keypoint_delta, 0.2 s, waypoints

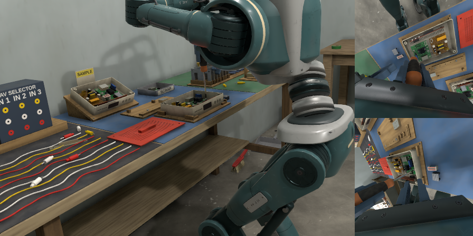R 136 258 1363, -41 75 -53, 46 67 59, 20. L 81 197 1291, 2 100 0, -96 2 -27, 29. Base. Camera 376, -3 31 95, 100 8 0

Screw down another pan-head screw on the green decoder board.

R500500500 L502500500532499500466501501 B500500500
